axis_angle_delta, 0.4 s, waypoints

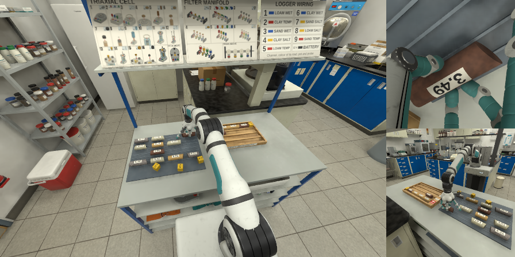R 789 64 895, 5 -1 -100, 100 0 5, 31, tips 0 -27 146, 101 -33 139, 12 19 145, -11 18 145, -100 -32 140. Base. Camera 26 172 1663, 72 -14 -68, -18 -98 0

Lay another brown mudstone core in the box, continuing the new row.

position: -0.3 -0.5 5.0; gripper: 1.6; thumb: 0.0 2.4 -1.3; index: -0.1 0.0 0.1; middle: -0.8 -1.8 -1.0; ring: 0.7 -1.7 -0.9; little: 0.6 0.2 0.3
base: 0.0 0.0 0.0
